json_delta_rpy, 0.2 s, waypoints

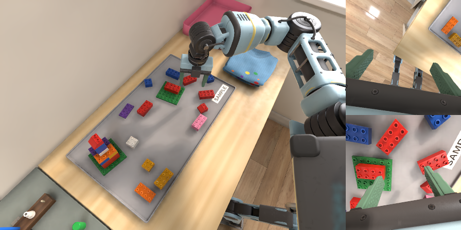R 433 -475 857, 1 -1 -100, -99 -15 -1, 77. L 415 133 1025, 0 0 -100, 0 -100 0, 110. Base. Camera 415 28 1431, 9 -50 -86, -97 -24 4

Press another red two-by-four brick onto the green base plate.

{"right": {"position": {"x": -46.1, "y": -3.7, "z": -14.0}, "rotation": {"roll": 0.1, "pitch": 0.5, "yaw": 9.0}}, "left": {"position": {"x": 0.2, "y": -0.7, "z": -0.3}}, "base": {"forward": 0.0, "left": -0.1, "turn_left": 0.0}}
